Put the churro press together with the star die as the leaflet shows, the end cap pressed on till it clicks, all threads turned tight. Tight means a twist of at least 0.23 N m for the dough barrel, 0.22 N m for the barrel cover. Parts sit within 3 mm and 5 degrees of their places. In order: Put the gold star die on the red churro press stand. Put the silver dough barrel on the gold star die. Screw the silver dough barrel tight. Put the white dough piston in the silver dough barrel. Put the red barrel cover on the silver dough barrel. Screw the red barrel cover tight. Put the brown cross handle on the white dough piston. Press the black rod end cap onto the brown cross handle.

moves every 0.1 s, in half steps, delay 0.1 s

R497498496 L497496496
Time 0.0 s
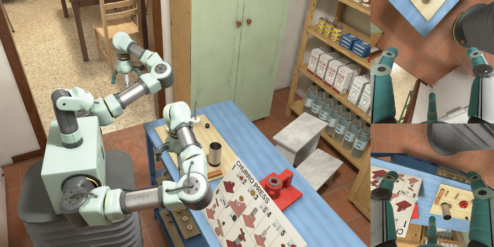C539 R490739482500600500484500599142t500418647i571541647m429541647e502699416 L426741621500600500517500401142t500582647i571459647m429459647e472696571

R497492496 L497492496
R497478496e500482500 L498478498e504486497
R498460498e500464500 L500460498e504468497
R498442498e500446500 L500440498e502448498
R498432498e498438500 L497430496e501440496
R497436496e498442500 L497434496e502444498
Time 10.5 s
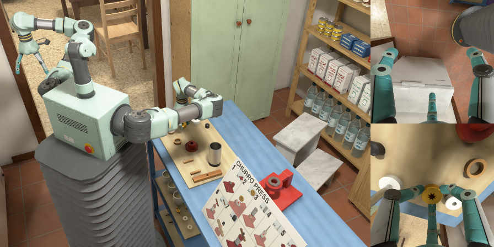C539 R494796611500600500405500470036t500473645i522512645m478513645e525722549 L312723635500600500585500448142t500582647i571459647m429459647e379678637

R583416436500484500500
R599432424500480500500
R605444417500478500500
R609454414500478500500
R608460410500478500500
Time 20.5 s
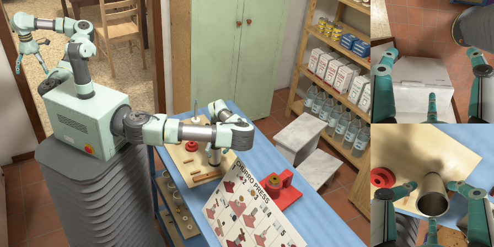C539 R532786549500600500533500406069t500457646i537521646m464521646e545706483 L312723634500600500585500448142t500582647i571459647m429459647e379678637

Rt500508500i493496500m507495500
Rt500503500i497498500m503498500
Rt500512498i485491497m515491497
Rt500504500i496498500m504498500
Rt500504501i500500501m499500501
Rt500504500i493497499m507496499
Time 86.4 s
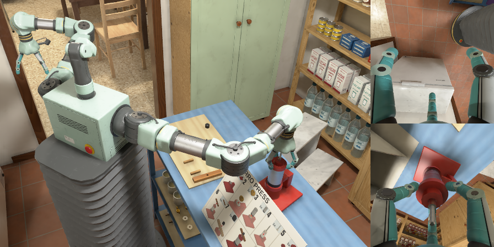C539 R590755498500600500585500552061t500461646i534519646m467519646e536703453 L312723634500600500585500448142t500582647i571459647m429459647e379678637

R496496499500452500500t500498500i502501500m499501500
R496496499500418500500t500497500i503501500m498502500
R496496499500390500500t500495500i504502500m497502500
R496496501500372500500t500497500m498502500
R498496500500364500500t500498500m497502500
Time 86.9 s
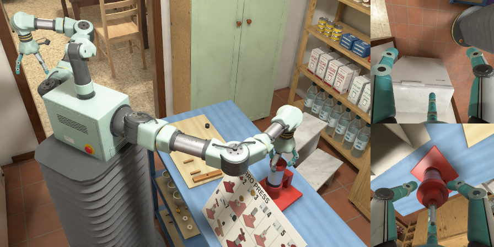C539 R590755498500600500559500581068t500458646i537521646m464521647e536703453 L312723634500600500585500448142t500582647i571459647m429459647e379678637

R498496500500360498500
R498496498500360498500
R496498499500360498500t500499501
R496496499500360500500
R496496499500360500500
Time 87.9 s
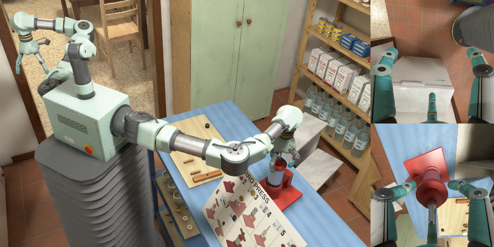C539 R590755498499600500401499511074t500455647i539522646m461523647e536703453 L312723634500600500585500448142t500582647i571459647m429459647e379678637

R496496501502360498500
R498496498500360498500
R496496499500362500500
R498496498500362500500
R498496498500362500500
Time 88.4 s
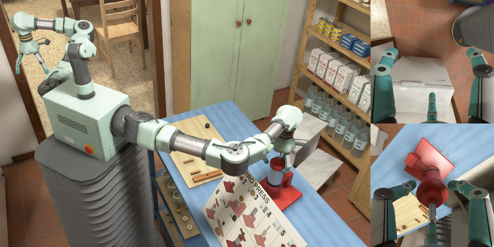C539 R590755498500600500437500422074t500455647i539522646m461523647e536703453 L312723634500600500585500448142t500582647i571459647m429459647e379678637

R498498498500360498500
R496498499500360498500
R496498499500364500500
R496496499500382500500
R498496498500408500500
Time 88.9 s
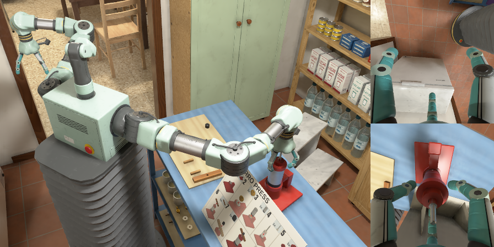C539 R590755498500600500531500405074t500455647i539522646m461523647e536703453 L312723634500600500585500448142t500582647i571459647m429459647e379678637

R498496498500444500500
R498496498500472500500
hold
hold
hold
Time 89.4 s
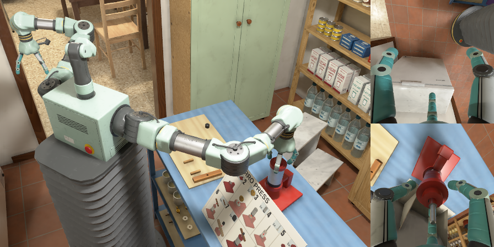C539 R590755498500600500560500420074t500455647i539522646m461523647e536703453 L312723634500600500585500448142t500582647i571459647m429459647e379678637

hold
Rt500505500i496498500m504497500
hold
Rt500505500i496498500m504497500
R496498501500504500500t500505500i496498500m504498500
R496498501500524500500t500506499i494496499m507497499
R496498499500548500500t500514496i483490495m517491495
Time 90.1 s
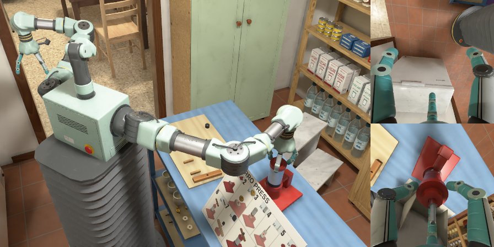C539 R590755498500600500560500420065t500460647i535520646m465520647e536703453 L312723634500600500585500448142t500582647i571459647m429459647e379678637

R496496499500584500500t500521493i474485490m525485490
R498496498500610500500t500517495i477488492m521486492
R498496498500630500500t500514496i480490494m518488494
R498496498500636500500t500512497i482492495m515490495
R496498499500640500500t500511497i484493496m514491496
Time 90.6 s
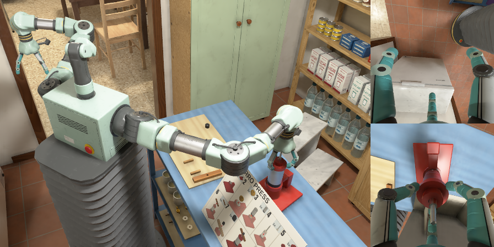C539 R590755498499600500506500400060t500463646i534519646m467519646e536703453 L312723634500600500585500448142t500582647i571459647m429459647e379678637

R496498499500640500500t500510497i485493496m513492496
R496498499500640500500i486493497
R496496499500640500500t500510498m512493497
R496496499500640500500t500511497i485493496m513492496
R496496499500640500500
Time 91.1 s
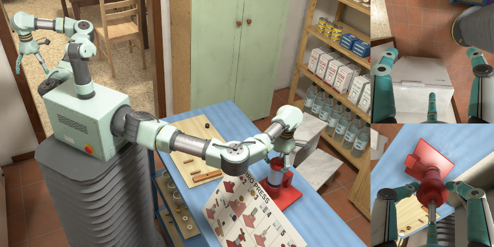C539 R590755498500600500419500441061t500462646i534519646m467519646e536703453 L312723634500600500585500448142t500582647i571459647m429459647e379678637

R496498499500640500500
R496496499500638500500
R496496499500638500500
R496496499500640500500
R496498499500640500500
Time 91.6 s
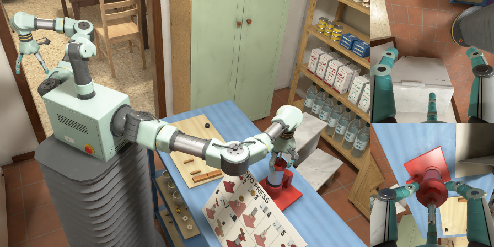C539 R590755498500600500407500536061t500462646i534519646m467519646e536703453 L312723634500600500585500448142t500582647i571459647m429459647e379678637

R496496499500640500500
R496496499500640500500
R496496499500640500500
R496498499500640500500
R496496499500640500500
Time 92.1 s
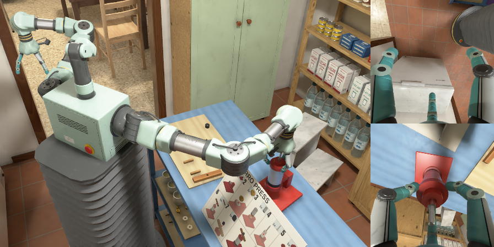C539 R590755498500600500480500598061t500462646i534519646m467519646e536703453 L312723634500600500585500448142t500582647i571459647m429459647e379678637

R496496499502640500500
R496496499502636500500i484493496m515492496
R496496499500616500500
R496496499500592500500
R496496501500558500500
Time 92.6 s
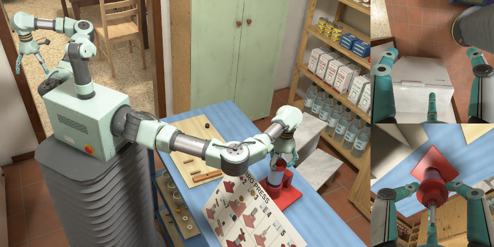C539 R590755498500600500564500577061t500462646i533519646m467519646e536703452 L312723634500600500585500448142t500582647i571459647m429459647e379678637

hold
hold
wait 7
Rt500505499i492496498m508496498
R496496501500496500500t500501500i500500501m501500500
R496496501500478500500t500498500i501501500m499501500
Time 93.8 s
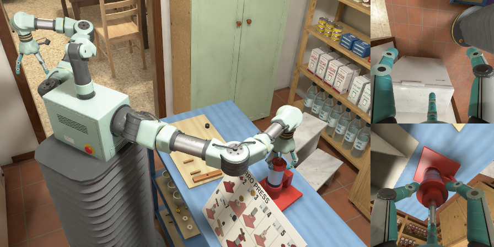C539 R590755498500600500585500552061t500462646i533519646m466519646e536703453 L312723634500600500585500448142t500582647i571459647m429459647e379678637

R496496501500454500500t500497500i502501500m498501500
R496498499500422500500t500496500i503502500m497502500
R496498499500396500500t500496500i504502500m497503500
R496498499500378500500t500496500i504502500m497503500
R498496498500370500500m498502500
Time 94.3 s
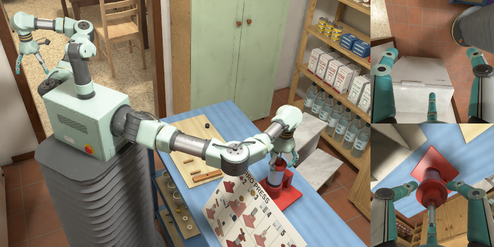C539 R590755498500600500560500580069t500457646i536521647m462521646e536703453 L312723634500600500585500448142t500582647i571459647m429459647e379678637

R498496498500368498500m499501500
R496498499500368498500
R496498499500368498500
R496498499500368500500
R498496498500368500500
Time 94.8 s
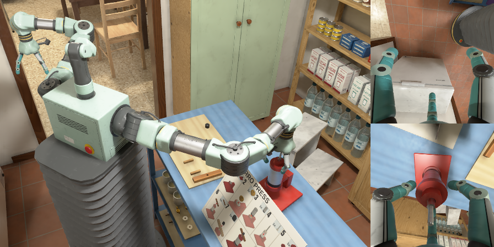C539 R590755498500600500471500596074t500455646i539523646m461523646e536703453 L312723634500600500585500448142t500582647i571459647m429459647e379678637

R498496498500368500500
R496496499500368500500
R496496499500368498500
R496498499500368498500
R496496499500366498500
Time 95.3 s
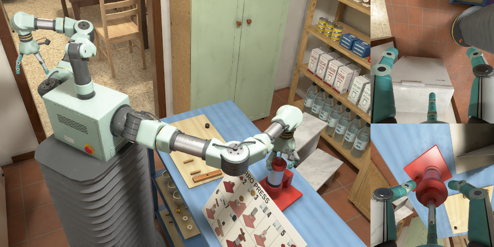C539 R590755498499600500409500541074t500455646i539523646m461523646e536703453 L312723634500600500585500448142t500582647i571459647m429459647e379678637

R496498499500366500500
R498496498500368500500
R498498498500368500500
R498496498500368500500
R496496499500368500500
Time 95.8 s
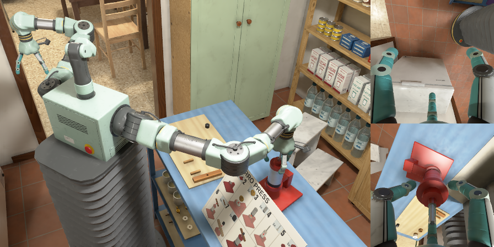C539 R590755498500600500419500441074t500455646i539523646m461523646e536703453 L312723634500600500585500448142t500582647i571459647m429459647e379678637

R496496499500368500500
R496496499502368498500
R498498498502368498500
R498496498500368500500
R496498499500368500500
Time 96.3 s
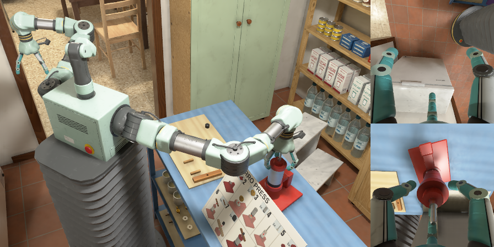C539 R590755498500600500491500400074t500455646i539523646m461523646e536703453 L312723634500600500585500448142t500582647i571459647m429459647e379678637

R496498501500366500500
R496498499500370500500
R496496499500388500500
R496496499500414500500
R496496499500446500500
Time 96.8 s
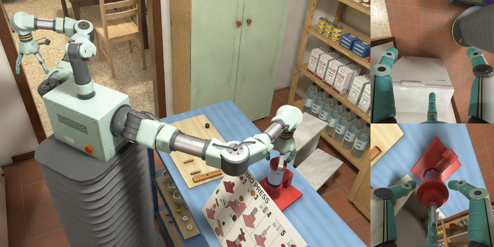C539 R590755498500600500580500440074t500455646i539523646m461523646e536703453 L312723634500600500585500448142t500582647i571459647m429459647e379678637

hold
hold
hold
hold
Rt500504500i497498500m504498500
Rt500508500i494496500m506496500
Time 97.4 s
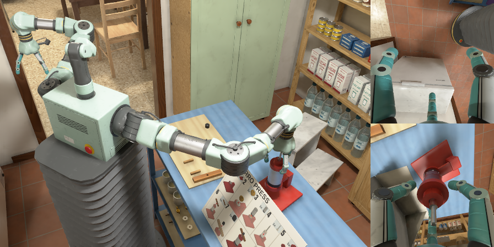C539 R590755498499600500592500461074t500455646i539523646m461523646e536703453 L312723634500600500585500448142t500582647i571459647m429459647e379678637

Rt500507499i490494498m510494498
R498498498500504498500t500502500i498499500m502499500
R498498498500522500500t500501500m499501500
R496496499500546500500t500511498i486492497m514493497
R496496499500580500500t500522494i473485490m527484490
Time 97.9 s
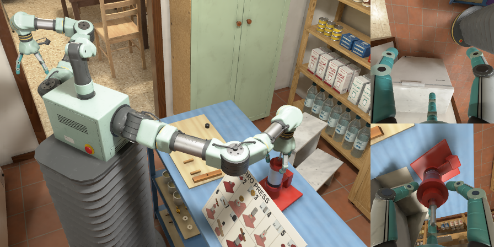C539 R590755498500600500589500455064t500461646i535520646m465521646e536703453 L312723634500600500585500448142t500582647i571459647m429459647e379678637

R496498499500608500500t500528489i464480482m536478482
R496498499500626500500t500527490i465481483m533478483
R496498499500634500500t500524491i467483485m531480485
R496498499500636500500t500523492i469484486m529481487
R496498499500636500500t500522493i470485487m528481488
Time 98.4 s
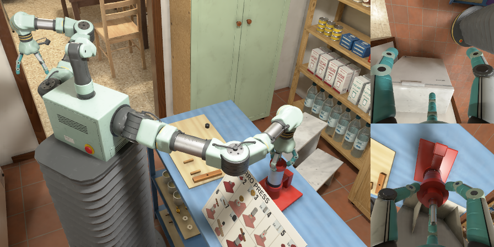C539 R590755498499600500530500405058t500464646i533518646m468520646e536703453 L312723634500600500585500448142t500582647i571459647m429459647e379678637

R496498499500636500500t500521493m527481488
R496498499500636500500i471485488m526481488
R496498499500636500500
R494498499500636500500t500521493i471486488m526482489
R494498499500634500500
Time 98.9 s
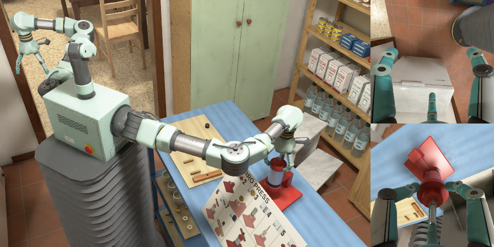C539 R590755498500600500438500422059t500464646i533518646m468519646e536703453 L312723634500600500585500448142t500582647i571459647m429459647e379678637

R494498499500634500500m525482489
R494498499500636500500
R494498499500636500500
R494498501500636500500t500521493
R494498501500636500500i472487489
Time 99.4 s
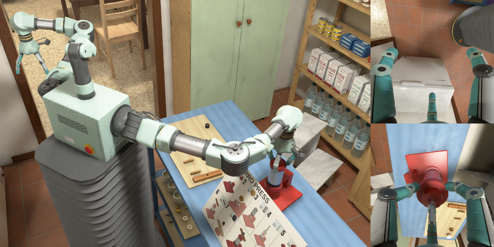C539 R590755498500600500400500507059t500463646i533518646m467519646e536703453 L312723634500600500585500448142t500582647i571459647m429459647e379678637

R494498501500636502500
R494498501500636502500
R494498501500636502500
R494498501500632500500
R494498501500614500500
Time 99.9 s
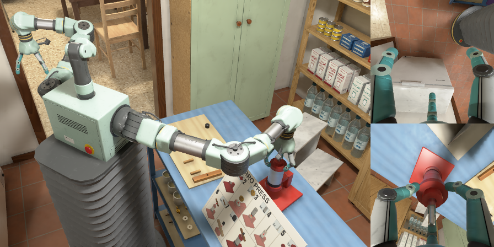C539 R590755498500600500450500587059t500463646i532519646m467518646e536703453 L312723634500600500585500448142t500582647i571459647m429459647e379678637

R496498501500592500500
R496498501500580500500
R496498501502578502500
R494498501502576500500
R494498501500570500500
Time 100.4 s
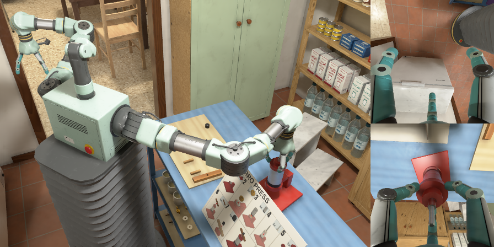C539 R590755498500600500513500599059t500463646i533517646m468520646e536703453 L312723634500600500585500448142t500582647i571459647m429459647e379678637

R494498501500560500500
R496498501500548502500i470493489m522478489
R496498501502532502500t500521493i469496489m520474489
Rt500520493i467499489m518472489
R498498500i469501490m517470489
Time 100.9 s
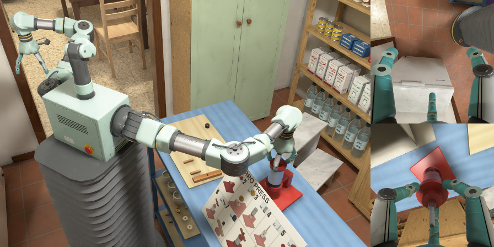C539 R590755498500600500546500589058t500463646i533511645m470526646e536703453 L312723634500600500585500448142t500582647i571459647m429459647e379678637

Rt500521493i471502491m518469489
Rt500523492i471500490m520468488
Rt500525491i470498489m521467486
R501500496500510500500t500526491m522466485
R501500496500522500500
R501500496500540500500m522465485
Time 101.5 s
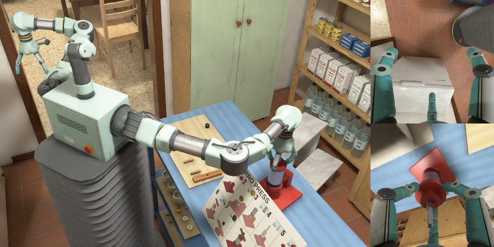C539 R589755498500600500547500588058t500462646i530515645m468524646e536703453 L312723634500600500585500448142t500582647i571459647m429459647e379678637

R501500496500558500500i471499489m521464485
R499500494500564500500i475493490
R497500495498560500500i478488491m521464485
R496500499500544500500t500526491i474484489m529478486
R498498502500528500500t500523492i469483487m530493490
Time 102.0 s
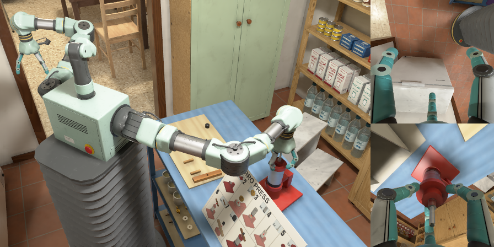C539 R590755497500600500573500568059t500464645i531523646m462503644e536703452 L312723634500600500585500448142t500582647i571459647m429459647e379678637

Rt500520493i469484487m529502493
R501502504t500517494i472485489m523512498
Rt500514495i475486491m522516499
Rt500513496i477486492m522519500
R501504506502502500500t500511497i479486493m522521500
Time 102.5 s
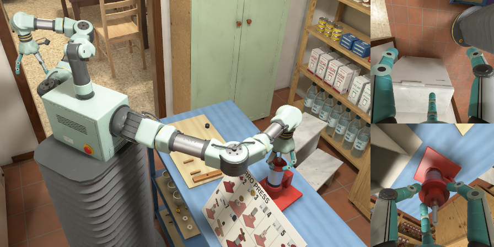C539 R589755497500600499581501559056t500467645i534522646m465498642e536703453 L312723634500600500585500448142t500582647i571459647m429459647e380678637

R501504506502508500500t500509497i480485493m522521499
R501506506502516500500t500508498i481484493
R504506507502528500500t500507498i481484493
R504506507502536502500t500506498i481485493
R504506507502536502500
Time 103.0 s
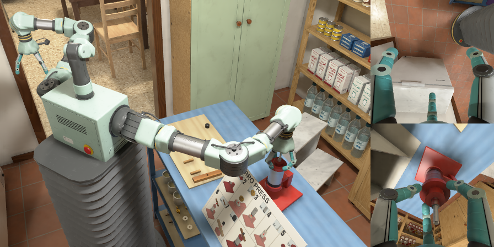C539 R589754497500600499586500551056t500467645i537518647m466503643e536703453 L312723634500600500585500448142t500582647i571459647m429459647e380679637

R504506507502530502500t500507498i474488491m523515497
R503508505504518499500t500505499i472490491
R503510505t500500501i480498496m516512499
R503510504502500500500t500500501i487502499m514504499
Rt500501500i485502498m515503498
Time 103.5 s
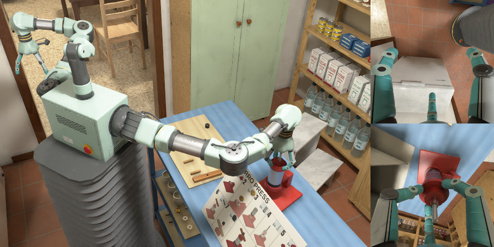C539 R589754497500600499595500532052t500471644i535510645m465509645e536703453 L311723634500600500585500448142t500582647i571459647m429459647e380679637

Rt500502500i484501497m516502497
R505512503t500501500i485501498
Rt500499500i489498498m512499498
Rt500493502i496502500m505502500
Rt500486502i504507501m497507501
Rt500485503i507509502m494510502
R502510502500496500500t500487502i508511502m494512502
